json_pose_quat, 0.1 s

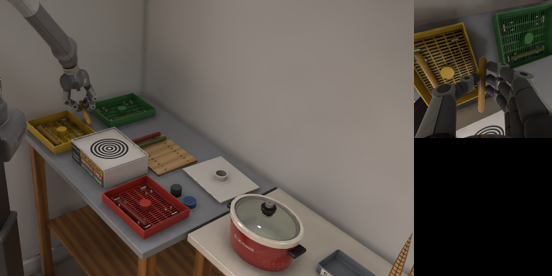R 565 -177 129, 25 -15 -96, 39 -89 24, 12, tips 0 -20 176, 30 15 179, 0 16 178, -30 16 178. Base. Camera -1216 -614 1085, 86 -4 -51, 1 -99 10
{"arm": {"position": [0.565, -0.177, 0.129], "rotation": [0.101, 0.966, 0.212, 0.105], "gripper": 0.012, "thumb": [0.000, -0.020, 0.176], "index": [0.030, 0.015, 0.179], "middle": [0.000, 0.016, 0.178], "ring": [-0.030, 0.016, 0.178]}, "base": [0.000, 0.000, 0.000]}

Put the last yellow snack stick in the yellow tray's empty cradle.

{"arm": {"position": [0.574, -0.140, 0.109], "rotation": [0.116, 0.948, 0.284, 0.084], "gripper": 0.000, "thumb": [0.000, -0.013, 0.174], "index": [0.030, 0.011, 0.177], "middle": [0.000, 0.012, 0.177], "ring": [-0.030, 0.013, 0.177]}}
